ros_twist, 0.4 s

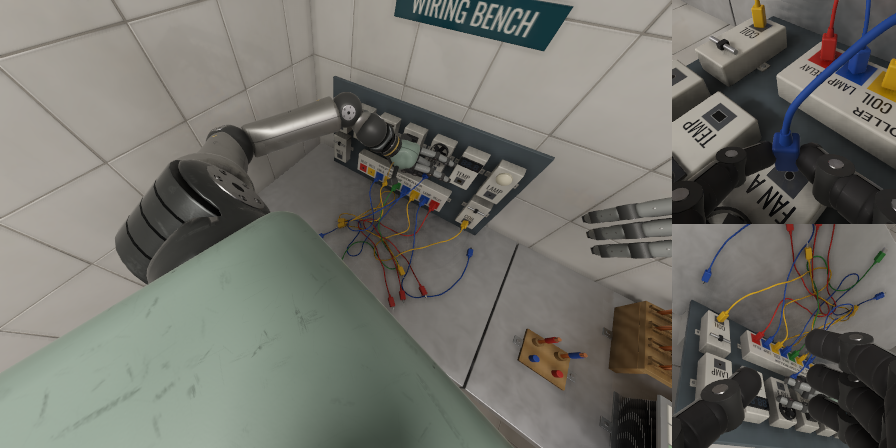R 503 -73 1298, 5 44 -89, -87 46 18, 27, tips 0 -23 145, 23 21 146, 0 21 146, -23 21 146. L 625 265 1081, 60 -50 -63, -3 77 -64, 10, tips 0 16 145, 23 -76 146, 0 -12 146, -23 -76 145. Base. Camera 100 55 1571, 35 42 -84, 77 -64 0

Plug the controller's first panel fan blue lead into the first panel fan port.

right_twist: {linear: {x: 0.000, y: 0.000, z: 0.000}, angular: {x: 0.00, y: 0.00, z: 0.00}}
right_gripper: {position: 0.027}
right_thumb: {thumb_x: 0.000, thumb_y: 0.000, thumb_z: 0.000}
right_index: {index_x: 0.000, index_y: 0.000, index_z: 0.000}
right_middle: {middle_x: 0.000, middle_y: 0.000, middle_z: 0.000}
right_ring: {ring_x: 0.000, ring_y: 0.000, ring_z: 0.000}
left_twist: {linear: {x: 0.023, y: 0.004, z: -0.001}, angular: {x: 0.00, y: 0.00, z: 0.02}}
left_gripper: {position: 0.000}
left_thumb: {thumb_x: 0.000, thumb_y: 0.000, thumb_z: 0.000}
left_index: {index_x: 0.000, index_y: 0.000, index_z: 0.000}
left_middle: {middle_x: 0.000, middle_y: 0.000, middle_z: 0.000}
left_ring: {ring_x: 0.000, ring_y: 0.000, ring_z: 0.000}
cmd_vel: {linear: {x: 0.000, y: 0.000}, angular: {z: 0.000}}
